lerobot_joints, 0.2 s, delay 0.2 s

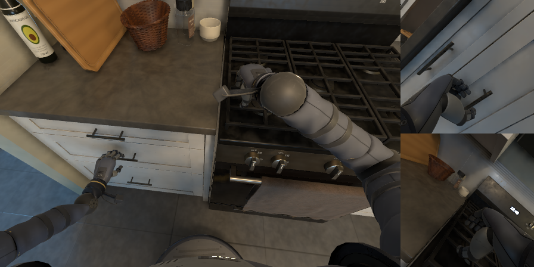R joints 46 37 -46 132 16 -97 56, 521 -143 1028, 34 -1 -94, 94 0 34, 52, tips 15 13 124, 21 80 125, 4 80 125, -13 81 122, -27 82 109. L joints 11 49 -60 73 -99 -36 157, 515 328 657, 63 -10 -77, -76 13 -64, 33, tips 15 -23 124, 21 -71 126, 4 -71 125, -12 -72 122, -27 -74 109. Torso joints 695. Base. Camera 123 -4 1396, 58 -3 -81, -5 -100 0
{"right_j1.pos": 46.2, "right_j2.pos": 36.9, "right_j3.pos": -45.6, "right_j4.pos": 132.5, "right_j5.pos": 16.1, "right_j6.pos": -97.3, "right_j7.pos": 56.2, "right_grip.pos": 54, "right_thumb_x.pos": 15.0, "right_thumb_y.pos": 13.2, "right_thumb_z.pos": 124.4, "right_index_x.pos": 20.8, "right_index_y.pos": 80.3, "right_index_z.pos": 125.3, "right_middle_x.pos": 3.9, "right_middle_y.pos": 80.1, "right_middle_z.pos": 125.2, "right_ring_x.pos": -12.8, "right_ring_y.pos": 80.7, "right_ring_z.pos": 121.6, "right_little_x.pos": -27.2, "right_little_y.pos": 82.5, "right_little_z.pos": 108.9, "left_j1.pos": 10.9, "left_j2.pos": 48.6, "left_j3.pos": -60.3, "left_j4.pos": 73.1, "left_j5.pos": -98.8, "left_j6.pos": -36.0, "left_j7.pos": 157.3, "left_grip.pos": 35, "left_thumb_x.pos": 15.1, "left_thumb_y.pos": -22.6, "left_thumb_z.pos": 124.0, "left_index_x.pos": 20.9, "left_index_y.pos": -70.9, "left_index_z.pos": 125.5, "left_middle_x.pos": 3.9, "left_middle_y.pos": -71.0, "left_middle_z.pos": 125.2, "left_ring_x.pos": -12.5, "left_ring_y.pos": -72.0, "left_ring_z.pos": 122.0, "left_little_x.pos": -27.5, "left_little_y.pos": -73.7, "left_little_z.pos": 109.3, "t1.pos": 694.7, "forward.pos": 0.0, "left.pos": 0.0, "turn_left.pos": 0.0}

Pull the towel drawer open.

{"right_j1.pos": 46.2, "right_j2.pos": 36.9, "right_j3.pos": -45.6, "right_j4.pos": 132.5, "right_j5.pos": 16.1, "right_j6.pos": -97.2, "right_j7.pos": 56.2, "right_grip.pos": 54, "right_thumb_x.pos": 15.1, "right_thumb_y.pos": 13.2, "right_thumb_z.pos": 124.4, "right_index_x.pos": 20.7, "right_index_y.pos": 80.2, "right_index_z.pos": 125.8, "right_middle_x.pos": 3.9, "right_middle_y.pos": 80.8, "right_middle_z.pos": 125.1, "right_ring_x.pos": -12.7, "right_ring_y.pos": 80.8, "right_ring_z.pos": 121.6, "right_little_x.pos": -26.8, "right_little_y.pos": 82.1, "right_little_z.pos": 109.0, "left_j1.pos": 16.9, "left_j2.pos": 41.6, "left_j3.pos": -64.6, "left_j4.pos": 59.4, "left_j5.pos": -105.6, "left_j6.pos": -37.1, "left_j7.pos": 166.3, "left_grip.pos": 35, "left_thumb_x.pos": 15.2, "left_thumb_y.pos": -22.4, "left_thumb_z.pos": 124.0, "left_index_x.pos": 20.9, "left_index_y.pos": -70.8, "left_index_z.pos": 125.0, "left_middle_x.pos": 3.9, "left_middle_y.pos": -71.0, "left_middle_z.pos": 125.2, "left_ring_x.pos": -12.5, "left_ring_y.pos": -72.8, "left_ring_z.pos": 122.0, "left_little_x.pos": -27.3, "left_little_y.pos": -73.9, "left_little_z.pos": 109.3, "t1.pos": 694.8, "forward.pos": -0.1, "left.pos": 0.0, "turn_left.pos": 0.0}
